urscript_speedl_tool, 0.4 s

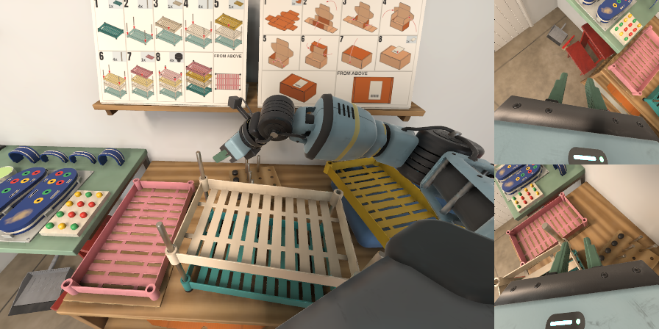R -70 344 452, -63 70 34, 48 0 88, 28. L -568 297 -56, -31 79 52, 85 0 52, 35. Base. Head -27 40. Camera 630, 0 64 77, 100 0 0

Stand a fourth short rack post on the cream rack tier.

speedl(in_tool([-0.136, 0.176, 0.061, -0.32, 0.15, 0.30]), a=5) # right
rq_move(191) # right
speedl(in_tool([0.000, 0.000, 0.000, 0.00, 0.00, 0.00]), a=5) # left
rq_move(174) # left
set_base([0.000, 0.000, 0.000])
set_head([0.00, 0.00])
